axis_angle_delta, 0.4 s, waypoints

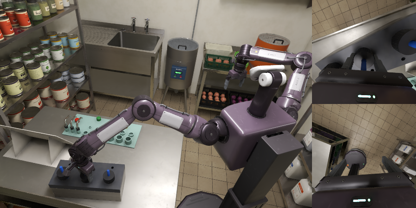R 483 -241 354, 0 0 -100, 0 -100 0, 110. L 200 770 155, -1 0 -100, 79 61 -1, 55. Base. Camera -438 667 1109, 72 -28 -63, -31 -95 6

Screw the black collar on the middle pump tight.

right position: 0.0 0.0 0.0; rotation: 0.83 -0.55 0.03 0.1
left position: 0.1 0.0 0.1; rotation: -0.04 -0.04 -1.00 8.4; gripper: 4.9
base: 0.0 0.0 0.0
